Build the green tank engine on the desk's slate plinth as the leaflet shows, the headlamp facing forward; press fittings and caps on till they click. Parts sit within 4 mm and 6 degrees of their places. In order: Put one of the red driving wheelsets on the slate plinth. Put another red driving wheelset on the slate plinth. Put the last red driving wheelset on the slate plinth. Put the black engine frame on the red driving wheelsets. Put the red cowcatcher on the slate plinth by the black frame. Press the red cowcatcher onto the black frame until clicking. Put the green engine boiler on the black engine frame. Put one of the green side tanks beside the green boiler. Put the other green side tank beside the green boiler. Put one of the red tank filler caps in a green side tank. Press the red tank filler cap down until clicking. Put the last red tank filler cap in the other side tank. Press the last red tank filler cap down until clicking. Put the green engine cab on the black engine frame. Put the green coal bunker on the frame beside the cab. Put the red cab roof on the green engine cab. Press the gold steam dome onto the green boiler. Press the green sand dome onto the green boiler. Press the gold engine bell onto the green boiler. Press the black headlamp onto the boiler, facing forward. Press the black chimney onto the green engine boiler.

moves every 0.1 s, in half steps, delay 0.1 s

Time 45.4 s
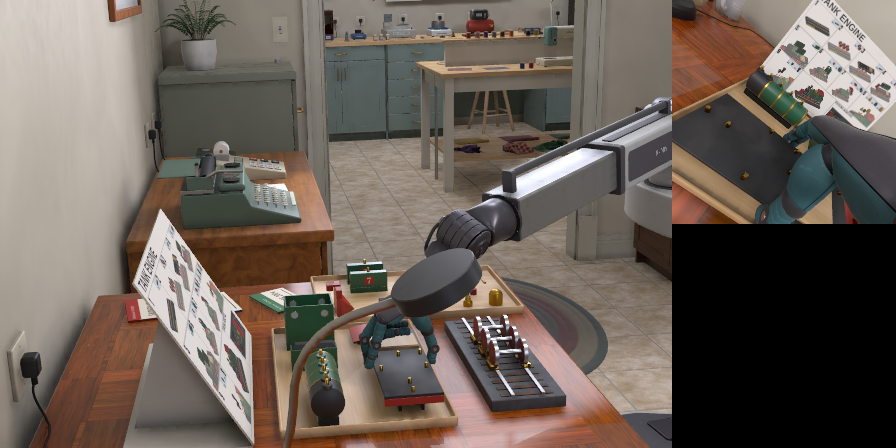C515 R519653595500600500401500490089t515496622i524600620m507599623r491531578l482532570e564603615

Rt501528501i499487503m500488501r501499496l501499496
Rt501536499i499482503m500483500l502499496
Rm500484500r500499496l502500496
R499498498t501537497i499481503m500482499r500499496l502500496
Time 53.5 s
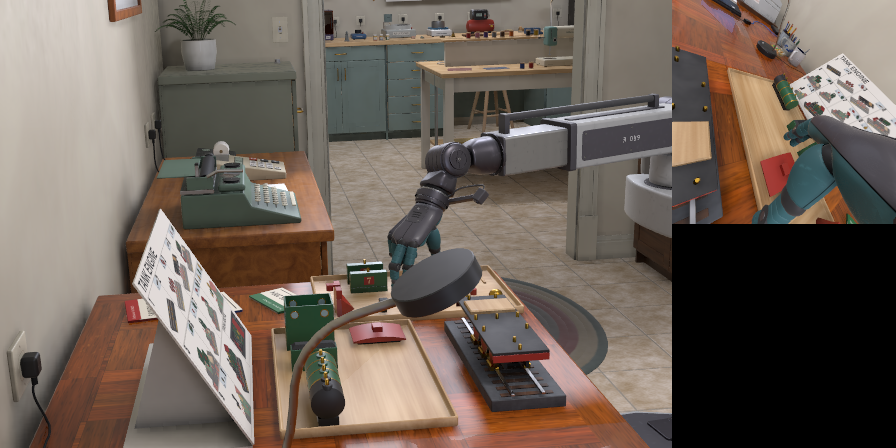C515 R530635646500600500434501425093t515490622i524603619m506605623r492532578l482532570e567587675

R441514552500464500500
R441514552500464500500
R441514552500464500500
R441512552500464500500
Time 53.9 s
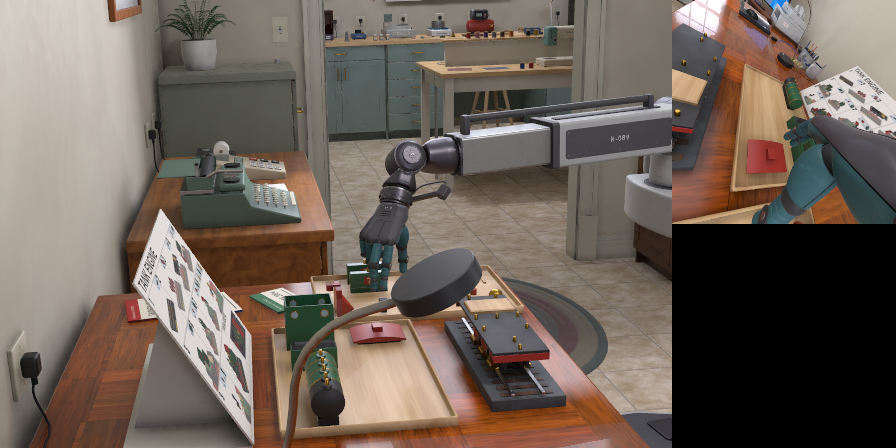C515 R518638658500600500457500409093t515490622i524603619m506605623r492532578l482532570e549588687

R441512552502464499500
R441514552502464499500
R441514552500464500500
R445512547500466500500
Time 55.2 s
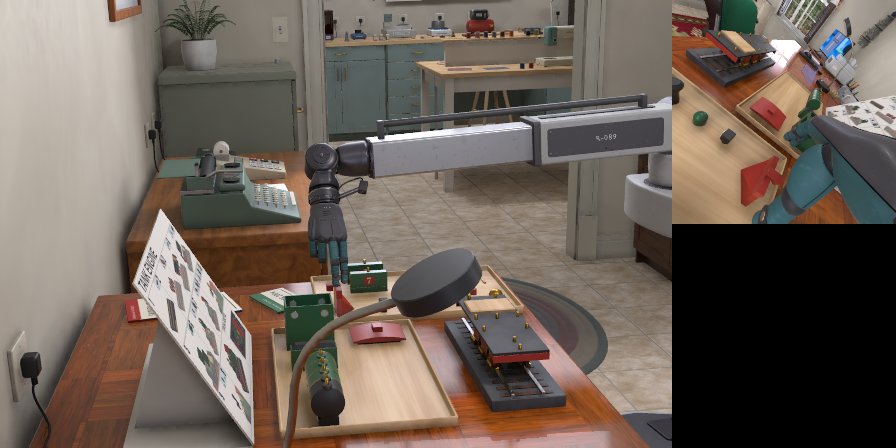C515 R494642681500600500511500401093t515490622i524603619m506605623r492532578l482532570e511593707

Ri496500500m498472498
Ri494500499m498452487
Ri493500499m500446474
Rm502460468
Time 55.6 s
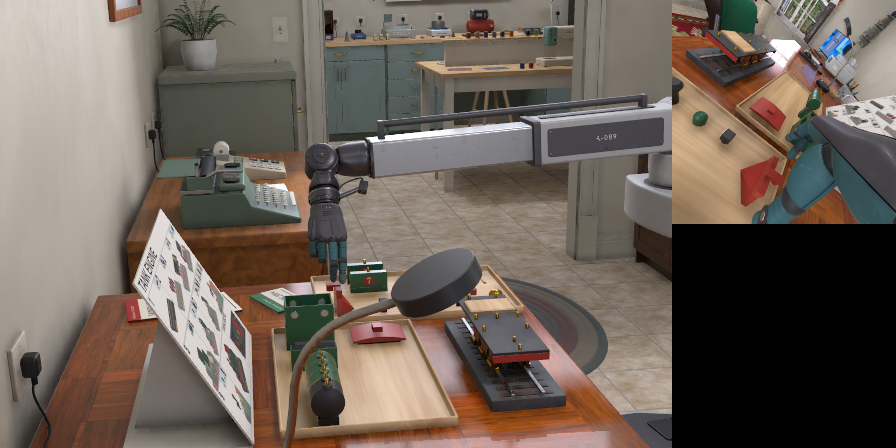C515 R494642681500600500511500401086t515490622i520603619m504578621r492532578l482532570e511593707

hold
Rm501492488
Rm500497494
Rt500502500i500499501
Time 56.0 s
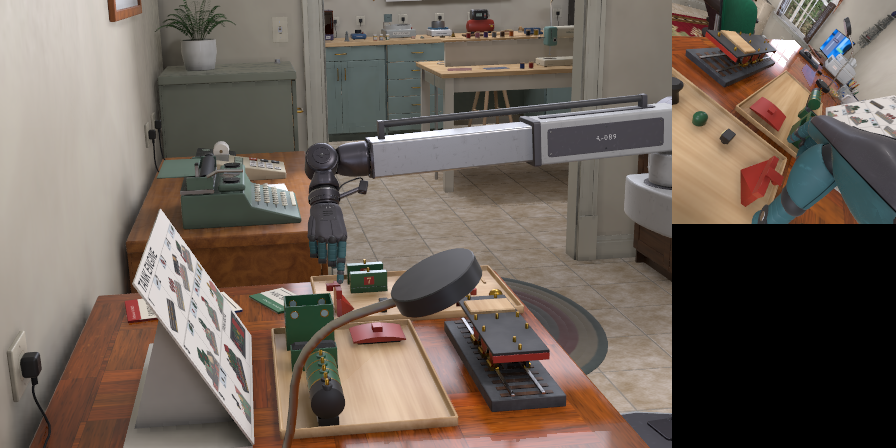C515 R494642681500600500511500401066t515490622i516603619m506538590r492532578l482532570e511593707

R497506499t500506500i500495502
R497510499t500509499i500492502
R499516498502500499500t500510499i500491502
R498522496t500506501i500493502m500499499r500499499l501500500
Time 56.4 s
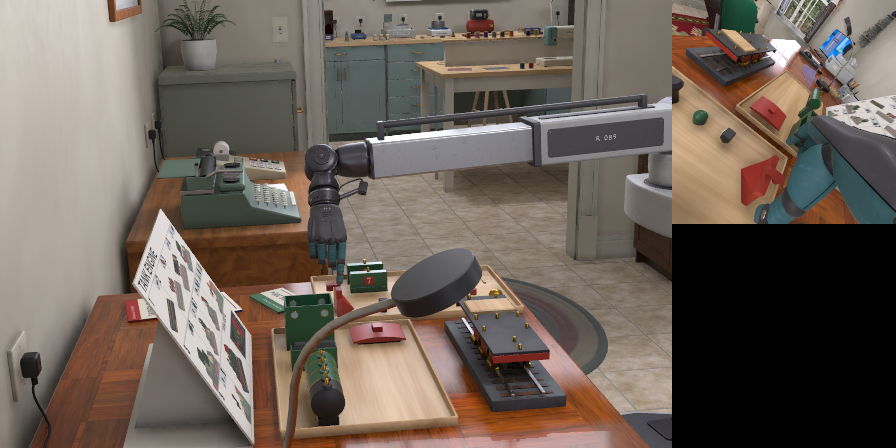C515 R494643681500600500511500401057t515495622i516599620m506536587r492532578l482532570e510593707

R498528496t499500500i500504499m500500501
R499530498t500501500i500503499m500500501
R499528498i500499500
R499522498t500506501i500492502m500500499
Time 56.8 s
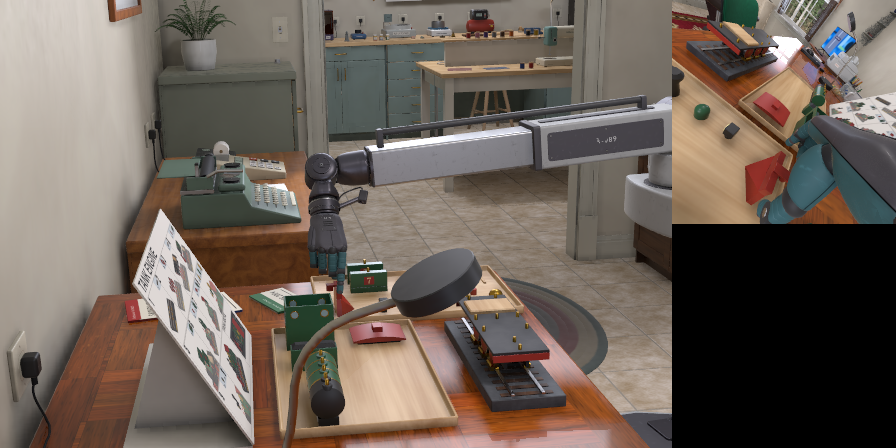C515 R494648681501600501511501401051t515501622i516597620m506536587r492531578l482532570e510597706

R499516498t500519500i500480503m500499496r500499497l501500498
R499512498t499500500i500505499m500500499r500501500l500501501
Rt500495499i500508498m500500501
Rt500494499i500505499r500501501
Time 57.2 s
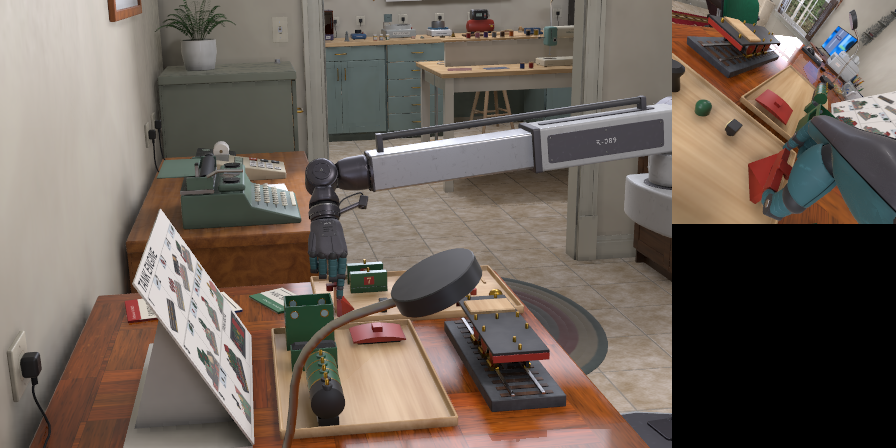C515 R494651681501600501511501401035t515511623i515585623m506536585r492531577l482532569e510600707

Rt500496499i499500500l500500501
Ri500499501
Rt500501500i500504499
Rt500506500i500501500
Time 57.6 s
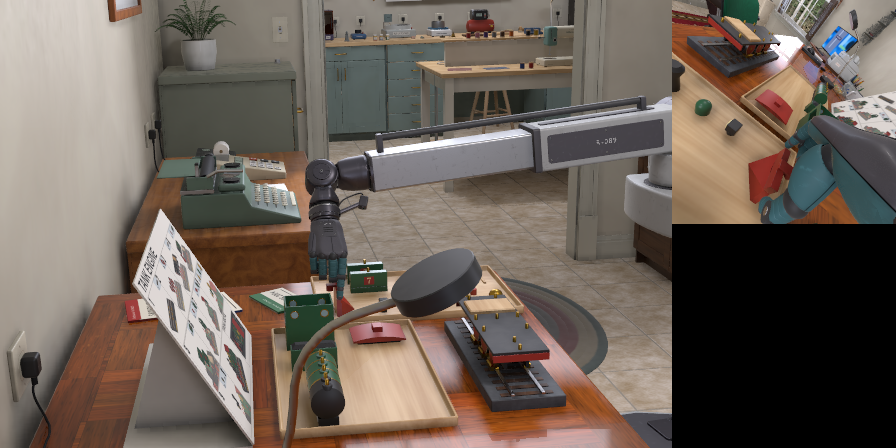C515 R494651681501600501511501401046t515503622i515593621m506536587r492532578l482532570e510600707

Rt500509500i500496501
Rt500510500i500492501
Rt500508500i500490501
Ri500490501
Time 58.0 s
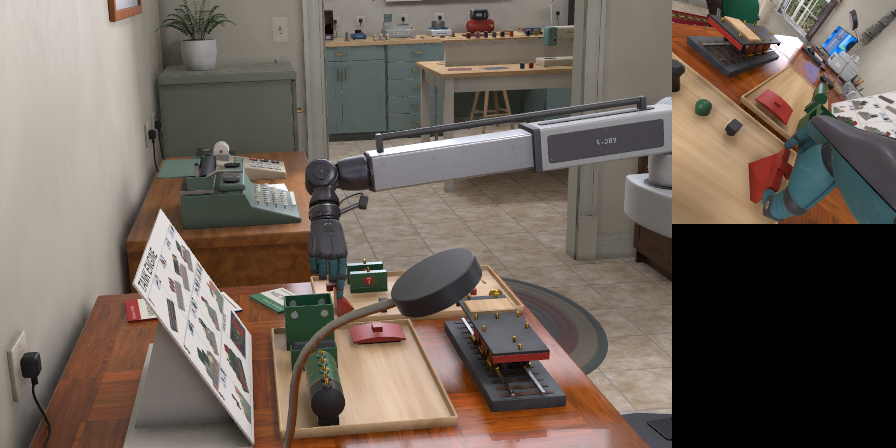C515 R494651681500600501511501401035t515512622i515588622m506536587r492532578l482532570e510600707

Rt500500501
Rt500499500i500488501m500500499r500499499l501500499
Rt501508499i501482500m500498496r500499496l501499496
Rt501516498i501479499l502499496
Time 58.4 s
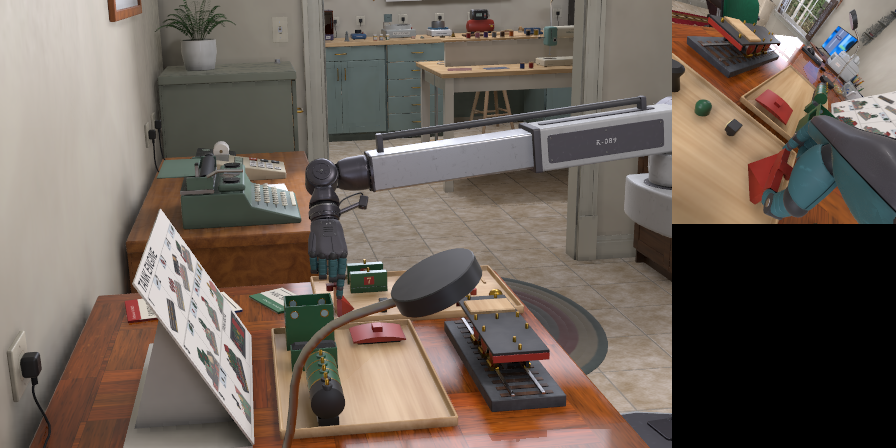C515 R494651681500600501511501401034t515510622i515582623m506536586r492531578l482532570e510600706

R497502499t501519498i501483499m500498496r500499496l502499496
R497492499t501521497i501483499m500498496r500499496l502500496
R499478498m500498496r500499496l501499496
R501470497t501520497m500499496r500499496l501499496
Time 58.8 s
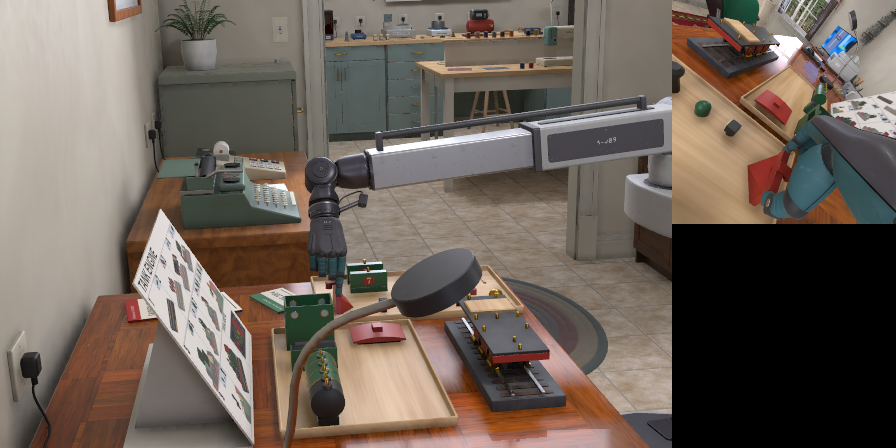C515 R493650681500600501511501401032t515510622i515580623m506534582r492530574l483531565e510599707

R498472496t501518497i502482498m501499496r500499496l500499496
R498486496t501517497m501499496r500499496
R499498498m500499496r500499496l500500498
Rm500499496r500499496l501501498
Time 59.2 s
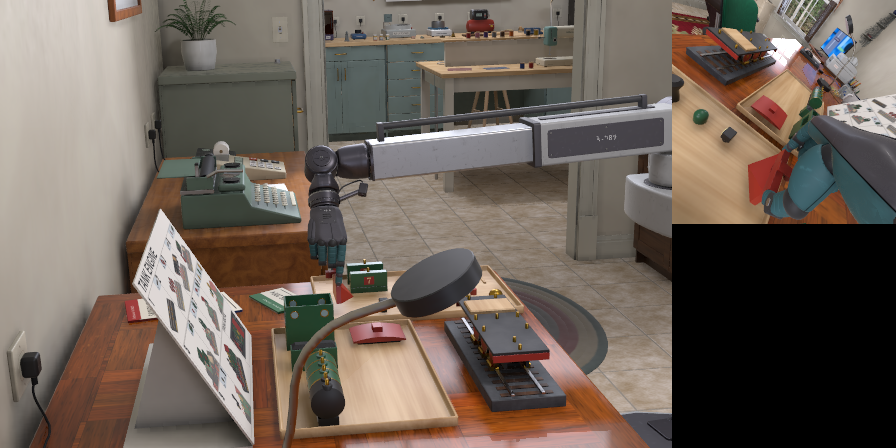C515 R494644681500600501511501401030t515511622i515580623m507532576r492529569l483530559e510594706

hold
R500502496m500500497r500500496l500501499
R509494482500506500500
R521484465500514500500
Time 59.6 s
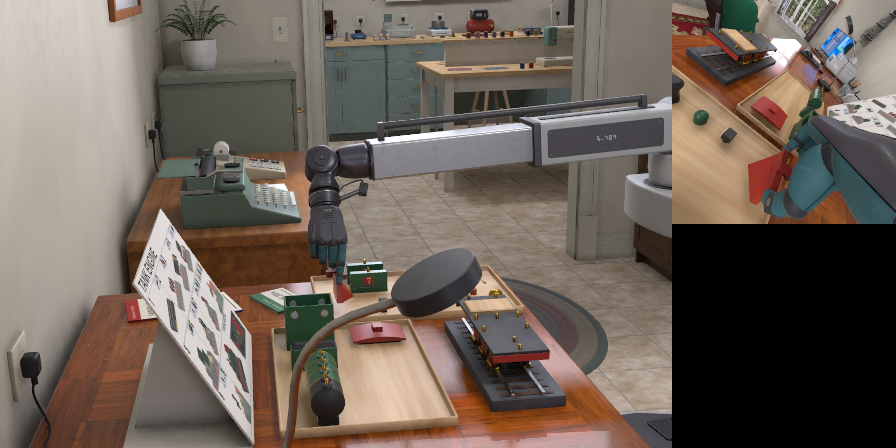C515 R494643681501600501510501401030t515511622i515581623m507531572r492528565l483531557e511593706

R538476443500524500500i502481499m500501498
R550474426500532500500
R558474415500538500500
R561478411500538500500
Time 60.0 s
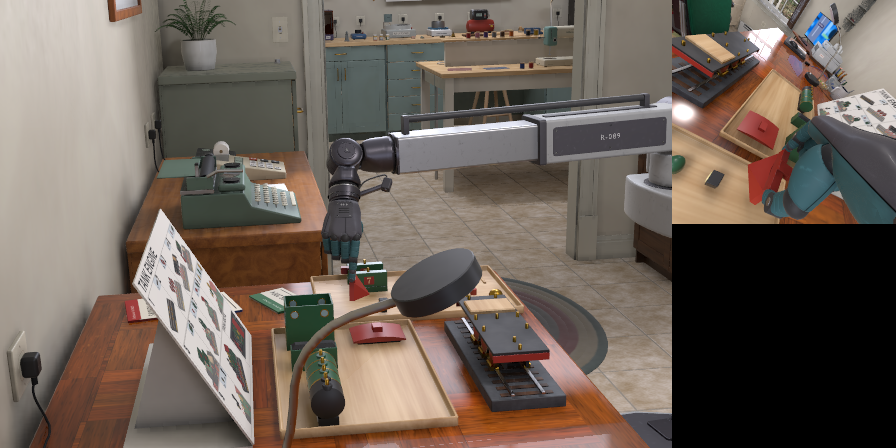C515 R503638668501600501491501400030t515511622i515581623m507532570r492528565l483531557e522589698

R563480411500538500500
R561480411500538500500
R561478411498538501500
R562478409498538501500
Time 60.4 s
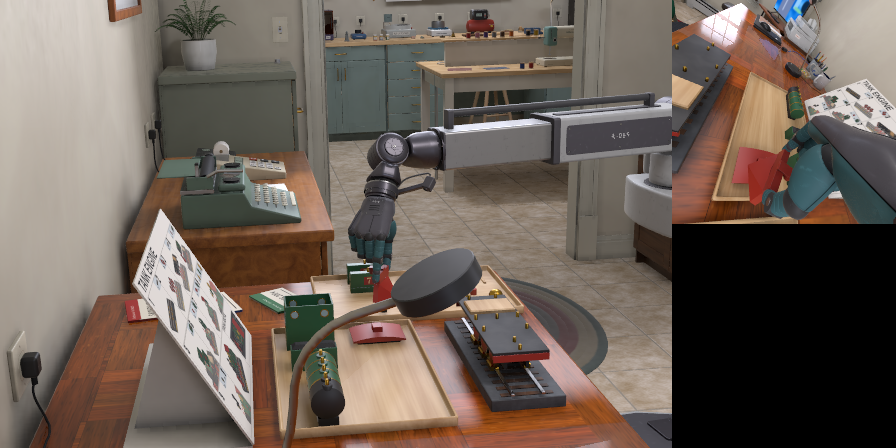C515 R516632649501600501463501407030t515511622i515581623m507532570r492528565l483531557e543584682

R563480411500538500500
R561480411499540498500
R561480411499540498500
R562484409500538500500
